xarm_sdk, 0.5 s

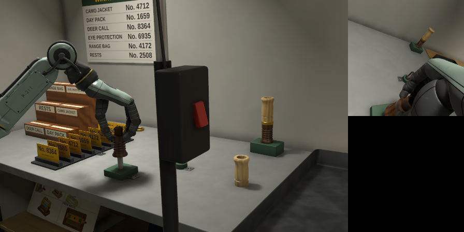R 367 -418 921, 1 -1 -100, 56 -83 1, 26, tips 19 32 148, 28 77 150, 5 77 150, -16 71 145. Base. Camera -516 -881 1195, 92 31 -23, 31 -95 -4
arm.set_servo_cartesian([366.8, -418.3, 921.3, 179.2, -0.2, 34.3])
arm.set_gripper_position(188)
arm.move_thumb(19.3, 32.0, 148.4)
arm.move_index(27.9, 76.6, 150.3)
arm.move_middle(4.9, 76.6, 149.8)
arm.move_ring(-15.9, 71.1, 145.5)
base.move(0.0, 0.0, 0.0)

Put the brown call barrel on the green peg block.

arm.set_servo_cartesian([366.7, -418.3, 892.9, 179.1, -0.2, 34.3])
arm.set_gripper_position(81)
arm.move_thumb(21.2, 49.6, 143.6)
arm.move_index(27.2, 65.3, 147.1)
arm.move_middle(5.3, 70.4, 147.6)
arm.move_ring(-16.0, 71.1, 145.5)
base.move(0.1, 0.0, 0.0)
